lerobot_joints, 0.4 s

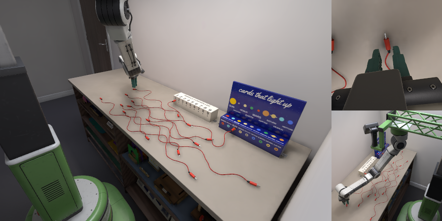R joints -42 33 -34 65 18 -92 -55, 658 457 44, 0 0 -100, 80 60 0, 25. Torso joints 585. Base. Camera -32 -746 576, 57 66 -50, 76 -65 0
{"j1.pos": -41.6, "j2.pos": 32.5, "j3.pos": -34.1, "j4.pos": 64.7, "j5.pos": 17.7, "j6.pos": -92.5, "j7.pos": -54.8, "grip.pos": 26, "t1.pos": 585.5, "forward.pos": 0.0, "left.pos": 0.0, "turn_left.pos": 0.0}

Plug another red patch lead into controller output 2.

{"j1.pos": -42.2, "j2.pos": 33.2, "j3.pos": -34.7, "j4.pos": 60.2, "j5.pos": 18.3, "j6.pos": -88.6, "j7.pos": -56.1, "grip.pos": 26, "t1.pos": 585.4, "forward.pos": 0.0, "left.pos": -0.1, "turn_left.pos": 0.0}
